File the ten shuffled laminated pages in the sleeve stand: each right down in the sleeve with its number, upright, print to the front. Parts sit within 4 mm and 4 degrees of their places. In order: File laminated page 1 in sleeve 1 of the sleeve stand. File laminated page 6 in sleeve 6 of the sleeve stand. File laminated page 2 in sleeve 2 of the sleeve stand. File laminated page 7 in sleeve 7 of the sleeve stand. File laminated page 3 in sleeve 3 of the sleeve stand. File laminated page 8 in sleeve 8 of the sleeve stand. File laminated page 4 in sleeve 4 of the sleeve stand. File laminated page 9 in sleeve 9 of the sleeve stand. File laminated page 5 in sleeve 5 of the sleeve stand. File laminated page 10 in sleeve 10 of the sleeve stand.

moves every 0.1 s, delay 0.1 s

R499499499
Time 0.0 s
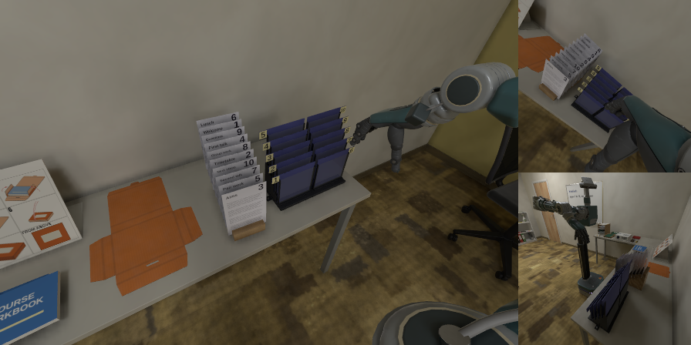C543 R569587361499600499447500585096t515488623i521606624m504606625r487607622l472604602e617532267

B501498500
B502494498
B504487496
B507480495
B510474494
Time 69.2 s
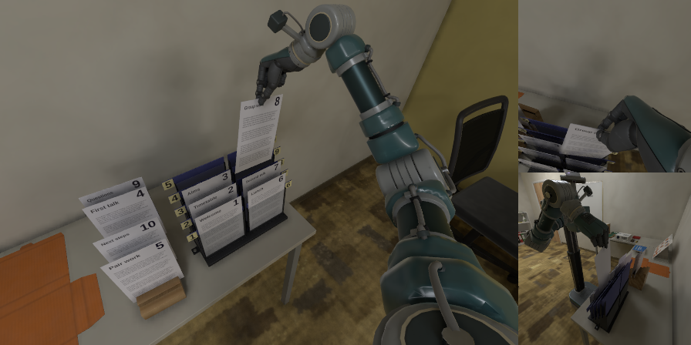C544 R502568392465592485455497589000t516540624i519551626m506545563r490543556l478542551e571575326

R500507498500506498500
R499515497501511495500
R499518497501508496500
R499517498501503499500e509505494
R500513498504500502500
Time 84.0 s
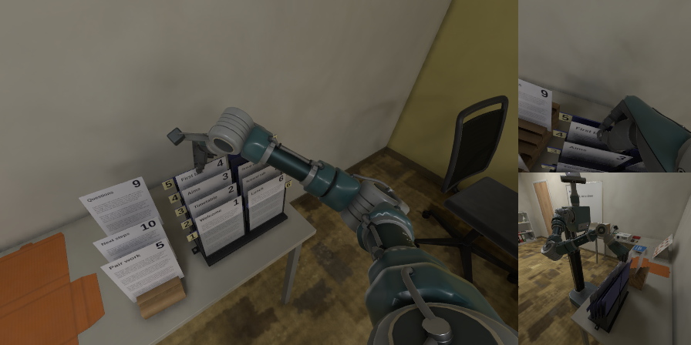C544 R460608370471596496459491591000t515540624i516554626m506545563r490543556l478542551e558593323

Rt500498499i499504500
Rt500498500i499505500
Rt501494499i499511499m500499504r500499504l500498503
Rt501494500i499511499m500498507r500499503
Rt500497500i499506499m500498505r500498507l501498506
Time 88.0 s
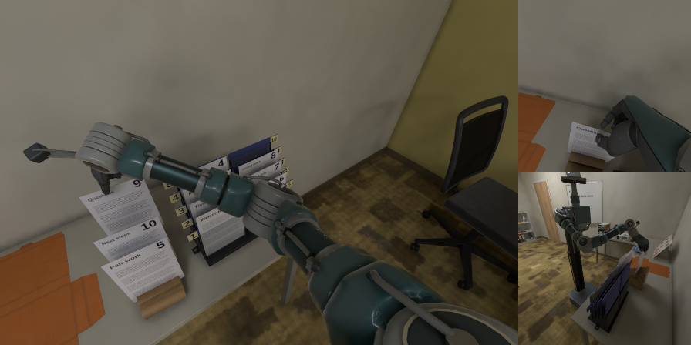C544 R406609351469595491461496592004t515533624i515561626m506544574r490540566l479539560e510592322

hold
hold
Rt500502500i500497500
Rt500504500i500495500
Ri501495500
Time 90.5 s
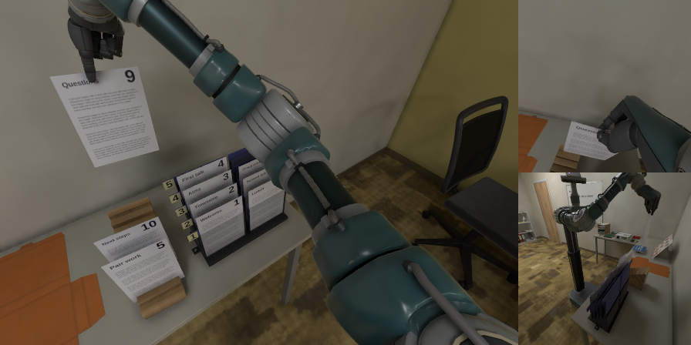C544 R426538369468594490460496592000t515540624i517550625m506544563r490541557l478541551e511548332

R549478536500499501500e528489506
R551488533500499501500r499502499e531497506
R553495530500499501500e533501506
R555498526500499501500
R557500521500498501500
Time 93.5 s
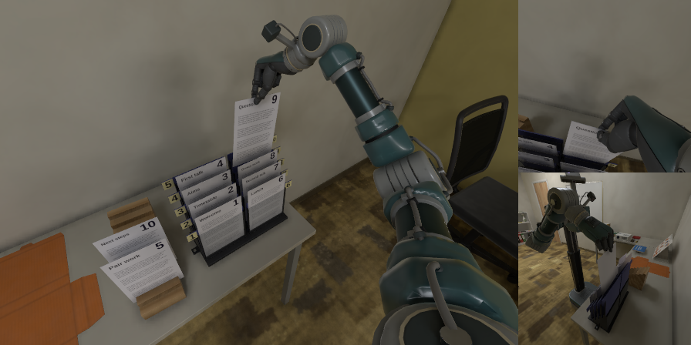C544 R499571397461592493457489589000t515540624i517550625m506545563r490543556l478542551e570577326

R506515504500501500500
R499518500501501497500
R490523494502501494500
R486531492502502493500
R487538493501502494500
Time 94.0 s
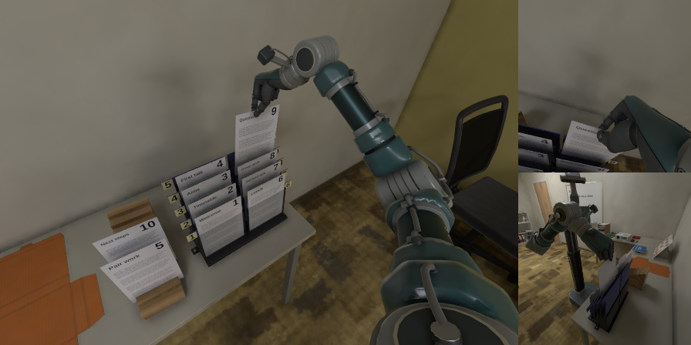C544 R498583397466594495458489590000t515540624i517551625m506545563r490543556l478542551e572580324

R490542494501501495500
R494542496501500496500
R497536497500500498500
R499528498
R500518499
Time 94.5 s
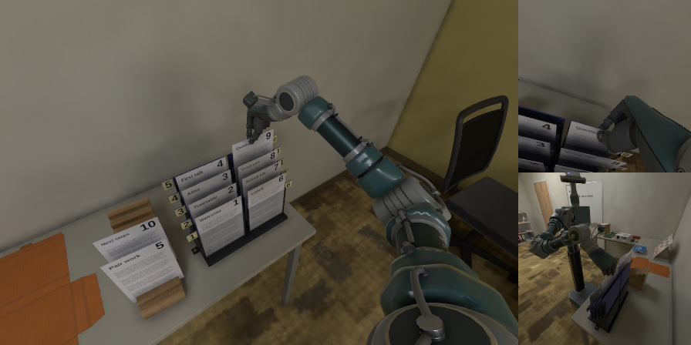C544 R495604396472596496458492590000t515540624i517551625m506545563r490543556l478542551e573588320

R500510499
R499504498
hold
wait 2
R500500498t501506498i501495498
R500502498t500501500i500499500
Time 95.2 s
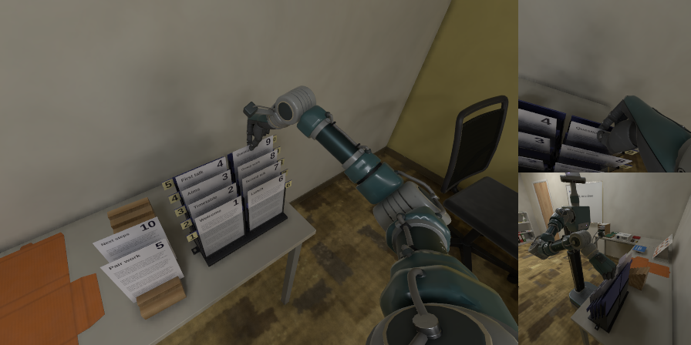C544 R495608396472596496458492590000t515540624i517550625m506545563r490543556l478542551e573590319

Rt500499500i500501500
Rt500498500i500501500
Rt500498500i500502500
Rt500497500i499503500
Rt500494500i499508500m500499504r500498504l500499503
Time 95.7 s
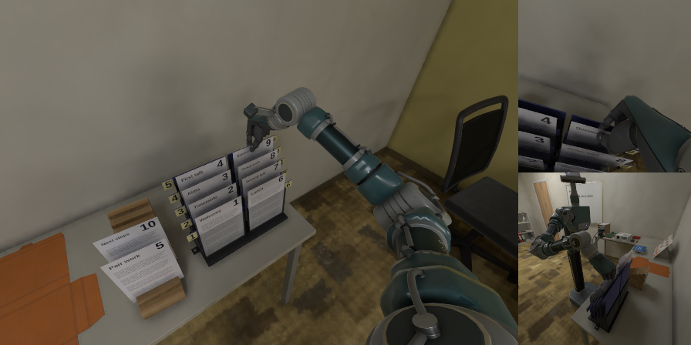C544 R495609396472596496458492590000t515537624i517553626m506545563r490543556l478542551e573590319

Rt500496500i499507500
Rt500499500m500499508r500498507l501498506
Rl501499503
R499497499t501500500m500501504r500500504
R499493499m500500502r500500502l500500502
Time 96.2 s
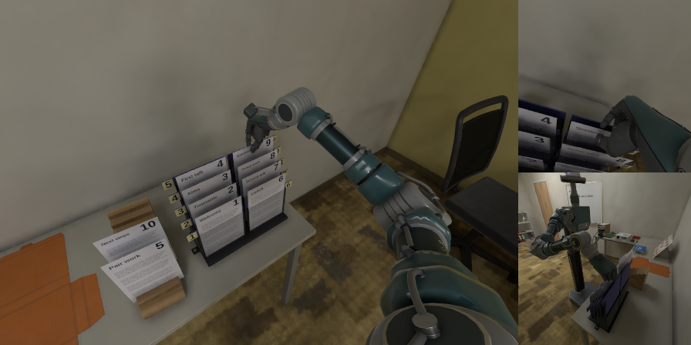C544 R495609396472596496458492590003t515533624i516560626m507543570r490541563l479539556e573590319

R499486498m500500502r500500502
R495479493r500500502
R486474482499500500500m500500502l500500502
R474478470
R464491460499501501500l501500501
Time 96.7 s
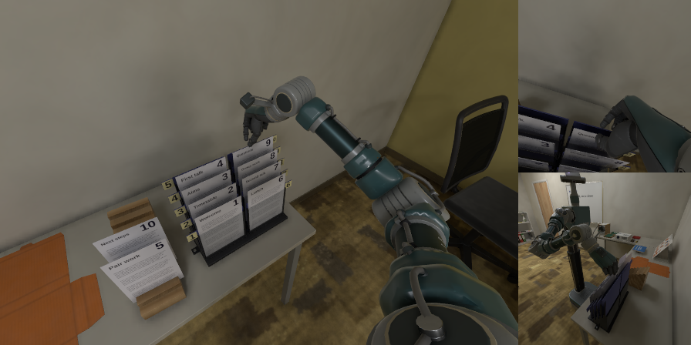C544 R490599391472596495458492591004t515533624i516560626m507543574r490541566l478539559e571588321

R459504454e490510500
R458510453
R457510453499500500500
R457511453
R457511452499501501500
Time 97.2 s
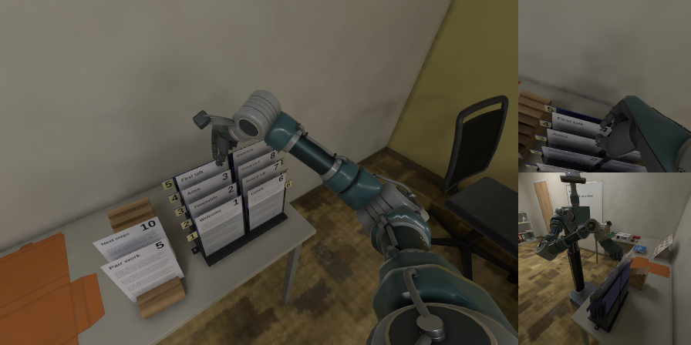C544 R471602369472596495459493591004t515533624i516560626m507543574r490541566l479539559e564594321

R458511452
R458511452499500501500
R457511453
R458511453499500500500e461513496
R459511454499501500500e460512494
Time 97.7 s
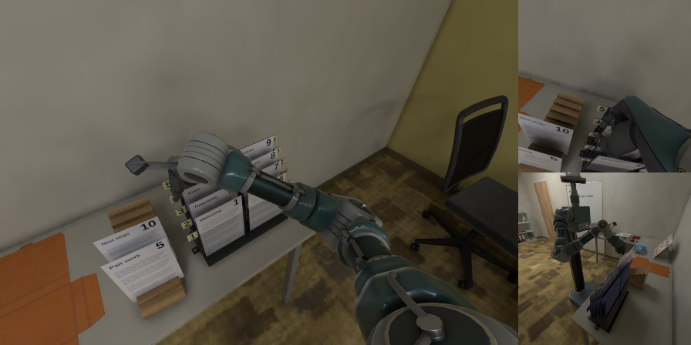C544 R449608344470595493460494591004t515533624i516560626m507543574r490541566l479539559e546603320

R461511456499501501500e462512491
R466512462
R474513469499500500500
R482515478
R488514486
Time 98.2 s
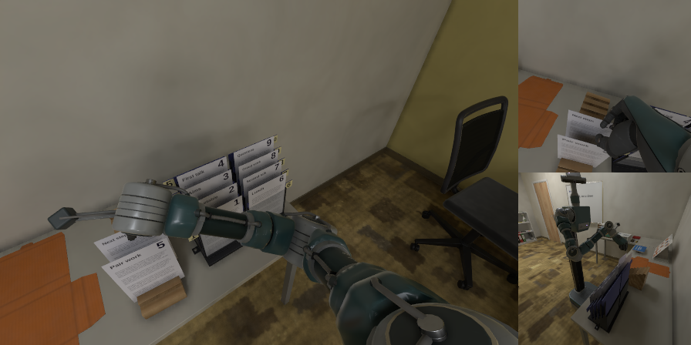C543 R430614322469595492461495592004t515533624i516560626m507543574r490541566l479539559e527609315

R494509493
R498505496
hold
hold
R499500499
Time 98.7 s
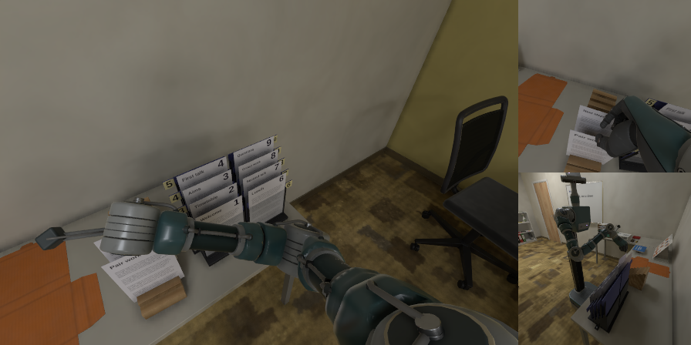C543 R427619319470595491461496592004t515533624i516560626m507543574r490541566l479539559e525612313

hold
R500503498
R500511498500499500500
R499518498
R499520498501499500500
R500518498
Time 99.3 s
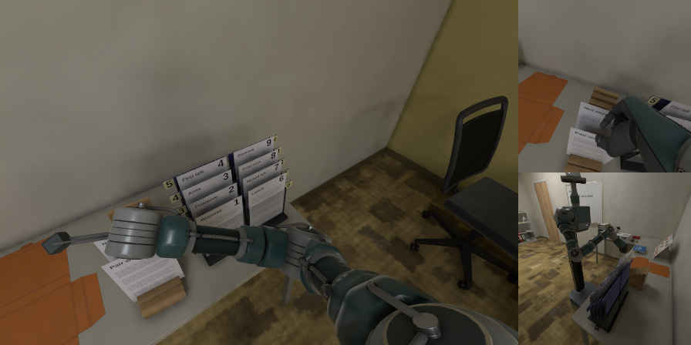C543 R427624319470595491460496592004t515533624i516560626m507543574r490541566l479539559e526613311

R500515498
R500512498
hold
R500501499
hold
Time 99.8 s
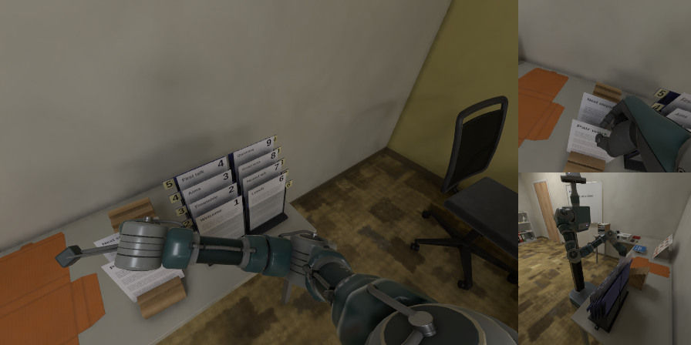C543 R427631318470595491460495591004t515533624i516560626m507543574r490541566l479539559e529616309

hold
Rt499503500i500495500
hold
Rt500504500i501494500
Rt500504501i501494500
Rt500503500
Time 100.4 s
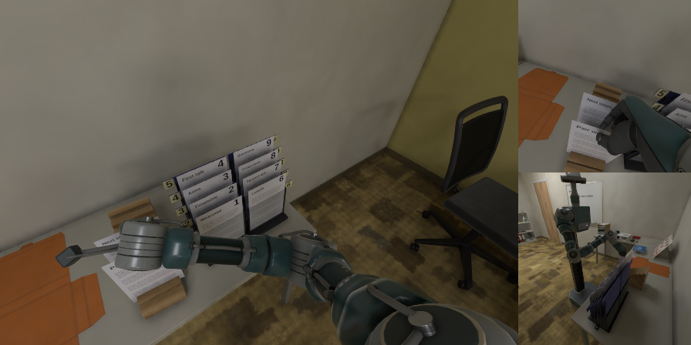C543 R427631318470595491460495591000t515537624i516554626m507543574r490541566l479539559e529616309

Rt500504500
R500498498
R500494498t501505498i501494498m500500499r500500499e499496504
R499487499t501509497i502489496m500500497r500500497l500500497e497494506
R499479499500500500500t501511496i502487495e494492507
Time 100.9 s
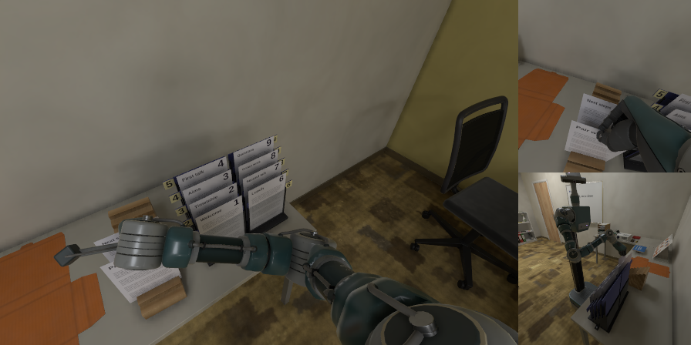C543 R427628318469595492460495591000t515539624i517551625m507543573r490541565l479539559e528615310

R499469498m500500497r500500497e490490509
R500458499m500500497r500500497l501501498e485486512
R500450499i502489496m500500497l501501498e481481513
R499445498m500500497r500500497l501501498e477476514
R499442499500500500500m500500497l500500498e475473515
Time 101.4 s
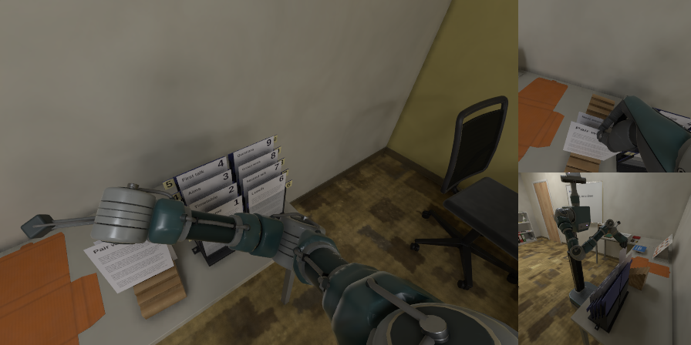C543 R427605319469595492460495591000t515539624i517550625m507544568r490541561l479540555e519606316

R501440501t502511496m500500497r500501497l500500498e475470515
R503439504e485457523
R507440510499500500500m500500497r500501498l500501498e501441531
R511440518499500501500e516432533
R516441524500499501500m500501498r500501498e529431529
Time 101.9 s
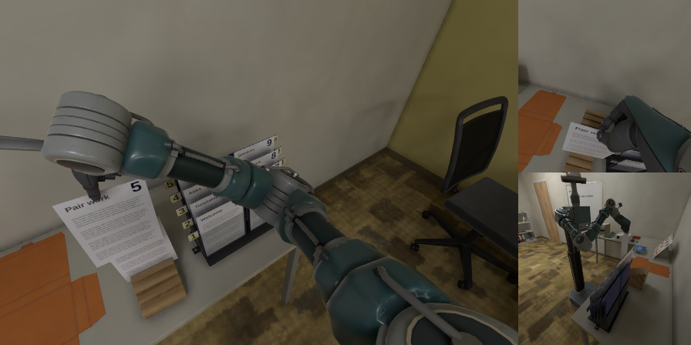C543 R429576323469595491460496591000t515540624i517550625m507544564r490542558l478541552e514587326

R520445531500499501500e536435521
R525452538499499501500e536454512
R528463544499498502500e534478506
R531475549499498502500
R532486552499499502500
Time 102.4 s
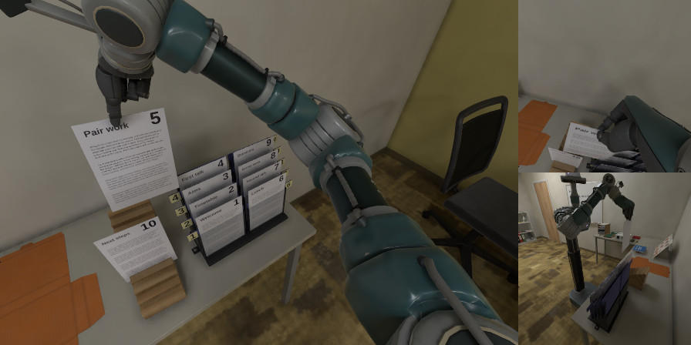C544 R443550347467594489458496591000t515540624i517550625m507545563r490542556l478541551e534558336

R531494550499499502500
R529499544
R524501537500499501500
R519503531
R515505524
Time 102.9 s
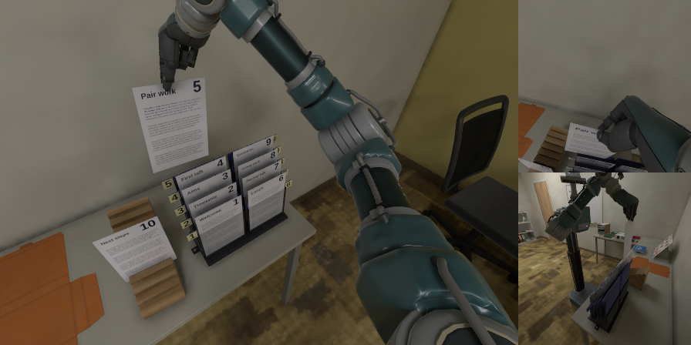C544 R456548369465593486456496590000t515540624i517550625m507545563r490542556l478541551e543559336

R511505517500500501500
R507504509
R503502504
R501500500
hold
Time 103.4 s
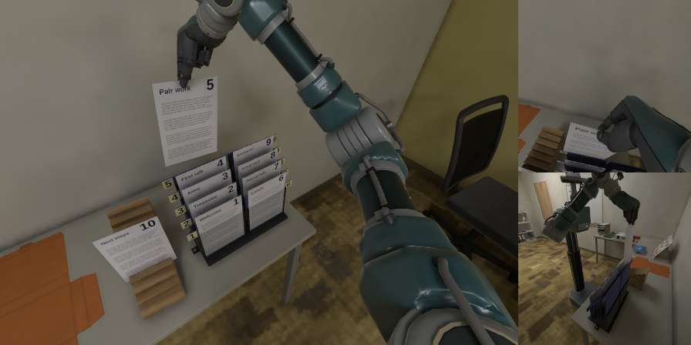C544 R461551376464592486456496590000t515540624i517550625m507545563r490542556l478541551e547561335

hold
hold
R499508498499501497500
R499516497498502495500
R498519497
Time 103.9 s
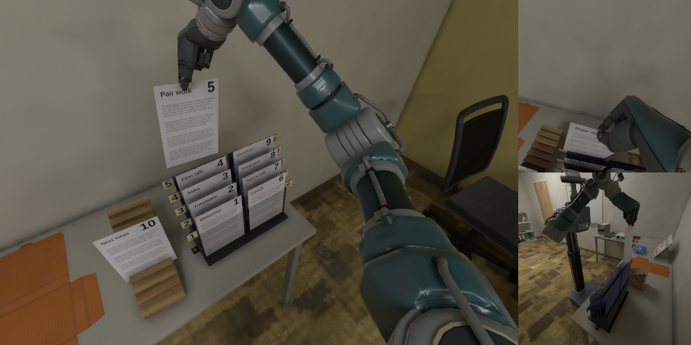C544 R461554376467593485457499590000t515540624i517550625m507545563r490542556l478541551e547561335

R499517498e507507498
R500513498504500502500
R501508498507500505500
R501509498505500504500
R502511499503500502500
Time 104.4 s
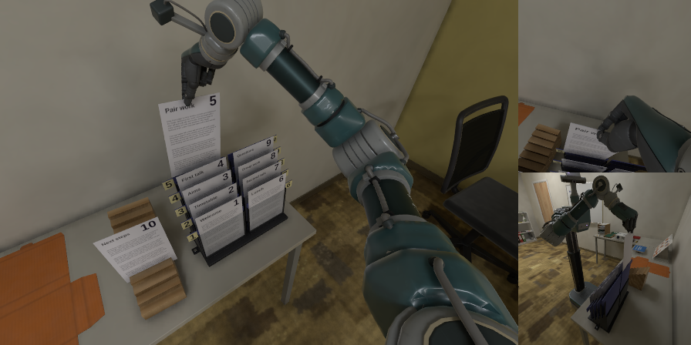C544 R461562376464593491458492590000t515540624i517550625m507545563r490542556l478541551e552567334

R504512502
R506514504
R499518500501501497500
R490523495502502494500
R485531492502501493500
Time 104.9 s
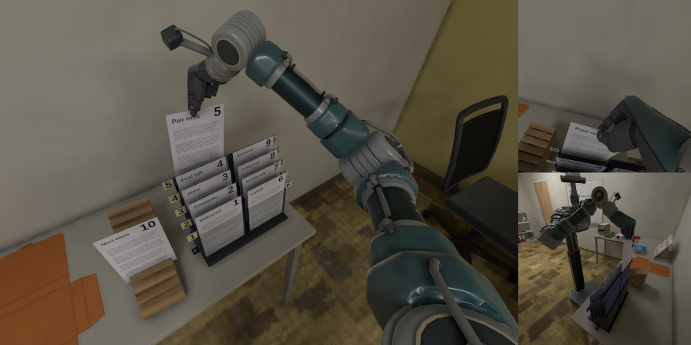C544 R461570377465594493458491591000t515540624i517550625m507545563r490542556l478541551e554571332

R486539492501501494500
R491542494500501495500
R495542496500500497500
R498536497500500498500
R499528498e505509496
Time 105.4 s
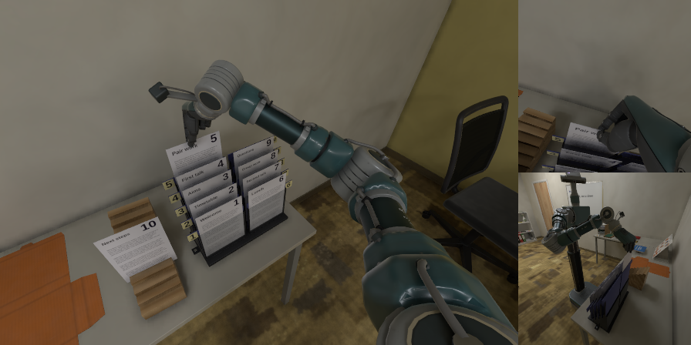C544 R457592375474596495459494591000t515540624i517550625m507545563r490542556l478541551e552578331

R499518498t503511496r499501500
R500510498
R500504498
hold
hold
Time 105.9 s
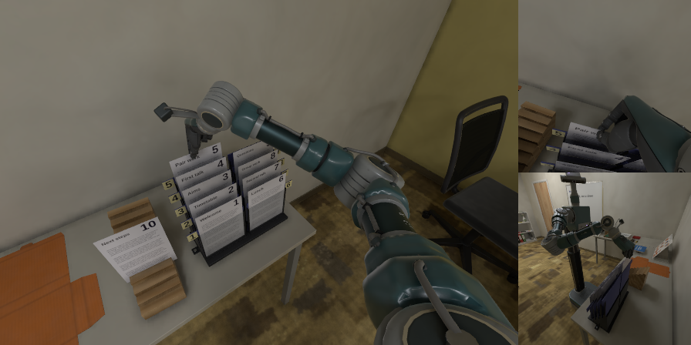C544 R457599375474597495459494591000t515540624i517550625m507545563r489543556l478541551e554582330

R499499499
Rt502508497i501492497
R499500498t500503499i500497499
R500501498t500499500i500501500
Rt500499500i500501500
Rt500498500i500502500
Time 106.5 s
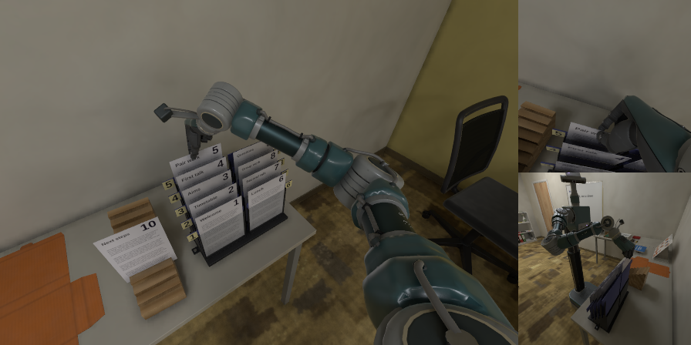C544 R457600375474597495459494591000t515538624i517552626m507545563r489543556l478541551e554582330

Rt501498500i500502500
Rt500495500i499507500m500500502r500499501l500499501
Rt500495500i499508500r500498504l500499504
Rt500497500m500499507r500499503l500499503
Rm500499504r501498504l501499506
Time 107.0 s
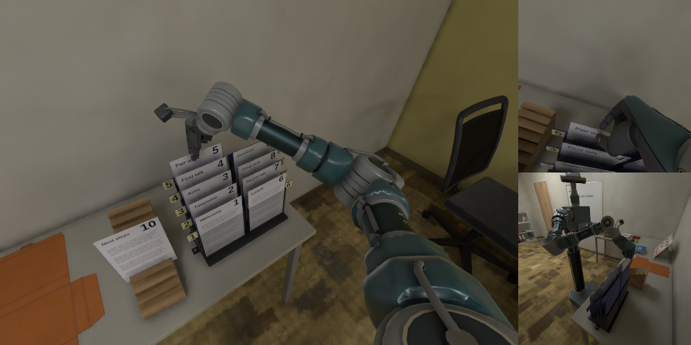C544 R457600375474597495459494591004t515532624i516560625m507544566r490541559l478540554e554582330

Rt500501500m500498505r500499505l501499504
R499497498m500499504l501499504
R499493498r500501503
R500485498r500500502
R496477494m500501502
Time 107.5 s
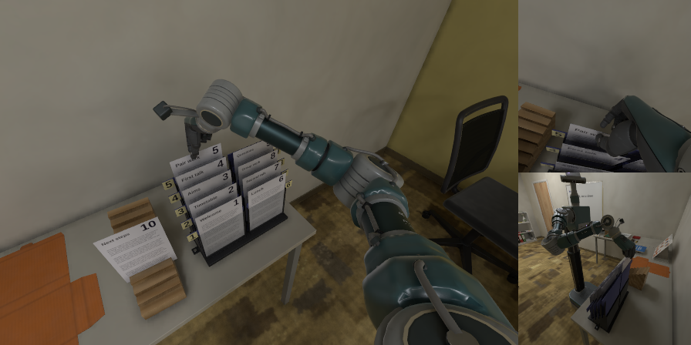C544 R457598375475597495459494591003t515533624i516561625m507542572r490540565l479539559e554581330

R487470484500500501500
R477476472
R468495461499501501500
R462514454499501501500
R460523453499501502500e473515497
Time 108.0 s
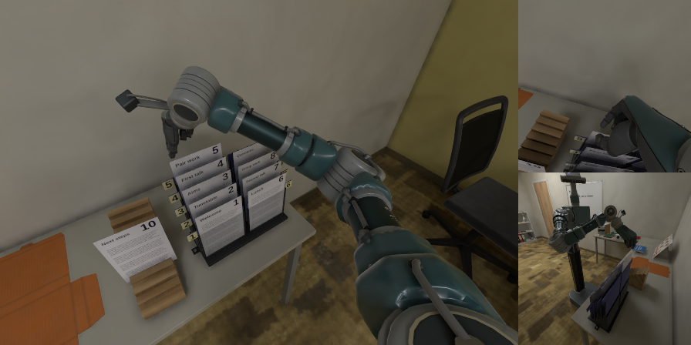C544 R446590362473596494460494591004t515533624i516561625m507543574r490540565l479539559e545579332

R461525454
R463525454499500501500
R465525456499500501500
R469524462499501501500
R475522470
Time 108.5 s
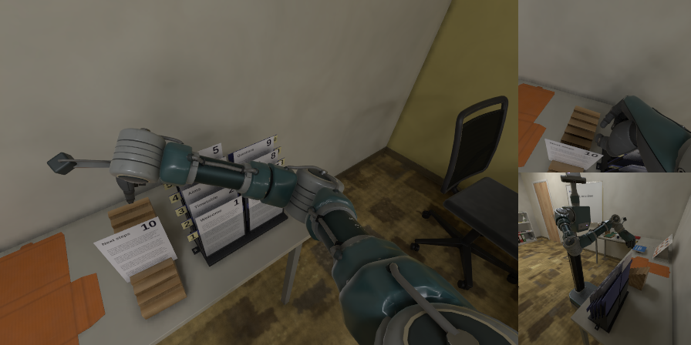C544 R425605336470595492461495592004t515533624i516561625m507543574r490540565l479539559e526590328

R483520479500500501500e487510493
R490516487e495507496
R495511493
R498507496
hold
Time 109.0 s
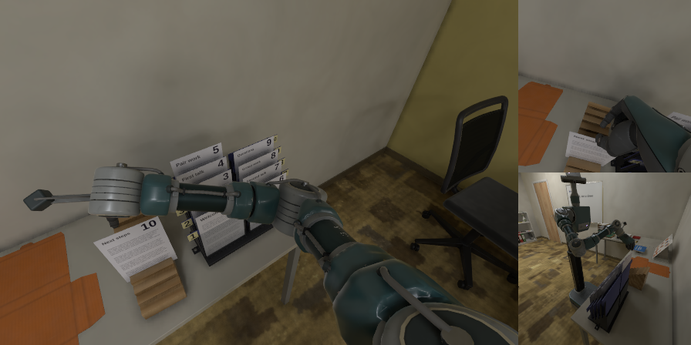C544 R420612330470595492461495592004t515533624i516561625m507543574r490540565l479539559e522594325

hold
hold
R500499499
hold
R500499500
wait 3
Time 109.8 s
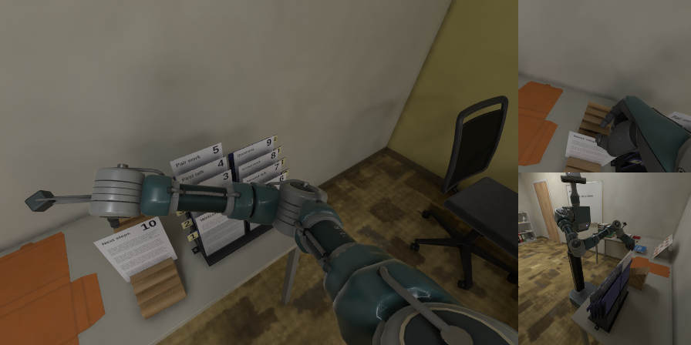C544 R420612330470595492461495592004t515533624i516561625m507543574r490540565l479539559e522594325

R500509498
R500518497
R501521497
R501518498500500501500
R500516498
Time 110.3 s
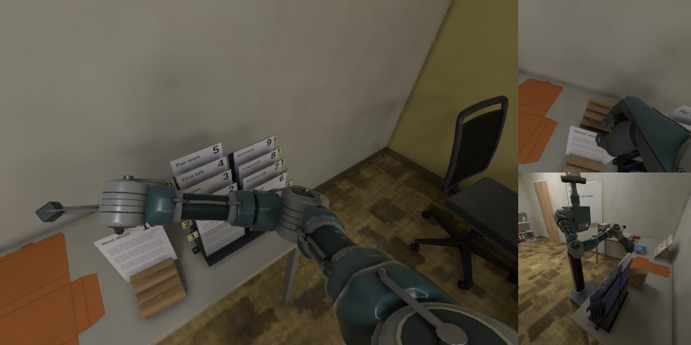C544 R420620330469595492461495592004t515533624i516561625m507543574r490540565l479539559e525598323

R500513498
R499507498
hold
R499500498
hold
hold
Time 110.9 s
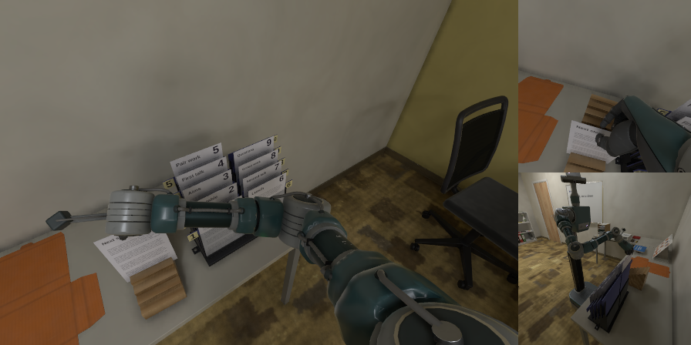C544 R420624330469595492461495592004t515533624i516561625m507543574r490540565l479539559e525600322

hold
Rt500504500i500495500
hold
Rt500504500i500495500
Rt500504500i501494500
Rt500504500i501495500
Rt500504500i501495499
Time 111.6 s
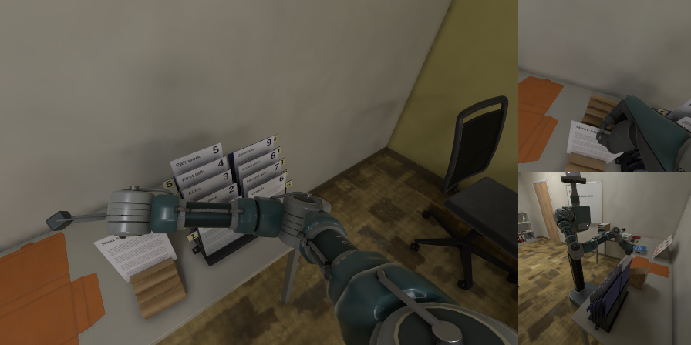C544 R420624330469595492461495592000t515539624i516554626m507543574r490540565l479539559e525600322

R500497499t500501500i500497499
R500493499t501504498i501494498
R500486498t501509497i502490497m500500497r500501498l500501498
R500477498t501512496i502487496r500500497l501500497e495487507
R499467498t501511496m500500497r500500497l501500497
